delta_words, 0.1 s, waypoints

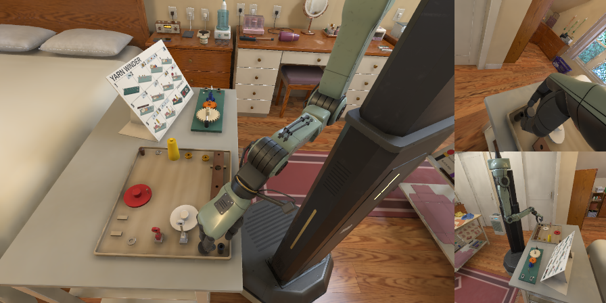R 11 558 236, 0 100 0, -84 0 -55, 16, tips 19 31 148, 20 81 150, 8 52 89, -13 48 80. Base. Camera 630, 4 70 71, 100 -5 0

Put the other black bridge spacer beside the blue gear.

R right 1 down 27 close 1t500501500i500500500m500499500r500500500 B500500500
